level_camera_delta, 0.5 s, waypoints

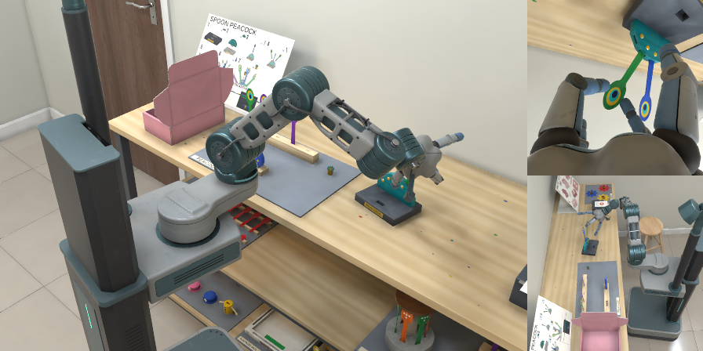R 405 789 1223, 43 57 70, -52 -48 71, 31, tips 0 -25 156, 98 0 156, 0 25 157, -100 0 155. Base. Camera 973, 0 56 83, 100 1 0

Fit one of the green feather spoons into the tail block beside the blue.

R502503499500500500485t500502499i500500500m500495498r500500500 B500500500
